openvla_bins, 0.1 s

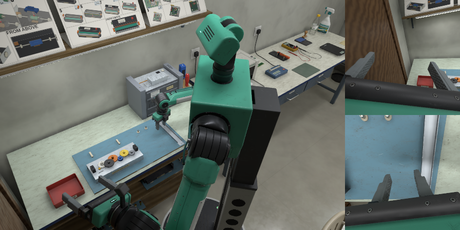R -73 66 1682, -8 71 70, 70 -46 55, 46. L -241 204 752, -80 -35 48, 56 -19 80, 110. Base. Camera 1278, 2 -75 -66

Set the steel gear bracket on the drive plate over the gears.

136 128 139 125 135 132 106 128 128 128 128 128 128 255 128 128 128
